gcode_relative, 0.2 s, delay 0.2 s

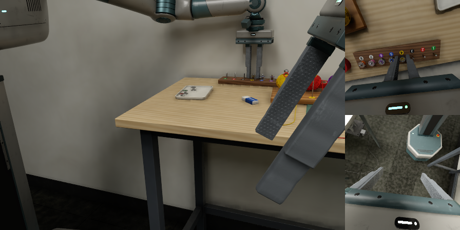R 639 -368 142, -47 2 -88, 8 100 -2, 128. L 692 509 33, -1 0 -100, -95 31 0, 23. Base. Camera 593 -671 289, -18 93 -33, 98 17 -6

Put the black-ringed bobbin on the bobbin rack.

T2 G91 G1 X-23.7 Y-11.7 Z16.9 A0.4 B-0.2 C0.0 S26.4
